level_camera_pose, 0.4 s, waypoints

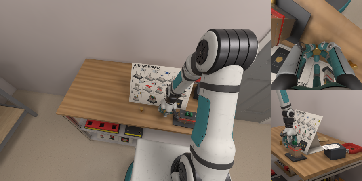R 208 831 398, 0 100 0, -83 0 56, 23, tips 0 -20 147, 19 -6 147, 11 16 147, -11 16 147, -19 -6 147. Base. Camera 867, 0 82 57, 100 0 0
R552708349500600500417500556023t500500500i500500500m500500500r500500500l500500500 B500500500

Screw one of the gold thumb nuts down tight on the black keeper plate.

R552705350500600500417500556005t500518491i478507486m486480485r514481486l521507486
